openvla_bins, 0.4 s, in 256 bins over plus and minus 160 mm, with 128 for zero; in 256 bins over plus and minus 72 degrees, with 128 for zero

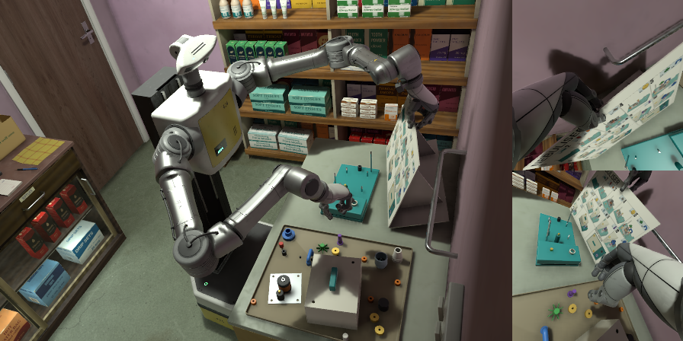R 251 131 1314, 18 74 65, 87 -43 25, 29, tips 15 28 134, 25 73 135, 7 73 135, -11 44 71. L 523 -147 1380, -11 70 71, -95 -30 14, 0, tips 17 -40 134, 26 -54 135, 7 -53 132, -11 -47 60. Base. Camera 1168, -18 -74 -65

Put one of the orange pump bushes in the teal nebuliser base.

128 128 128 128 128 128 70 128 128 128 128 128 128 128 128 128 128 128 128 130 135 135 128 128 128 0 128 128 128 129 124 130 128 127 129 128 128 128 128 128 128
